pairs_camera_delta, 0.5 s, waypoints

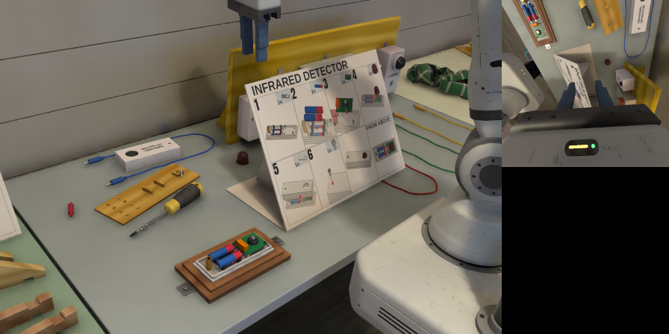R 7 -221 972, 3 83 55, -53 -46 71, 38. Base. Camera 631, 6 -86 -51

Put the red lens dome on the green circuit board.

position x=-11 y=-21 z=+130 rotation rx=+1.6 ry=+7.6 rz=+1.4 | base forward=+0 left=+0 turn_left=+0.0
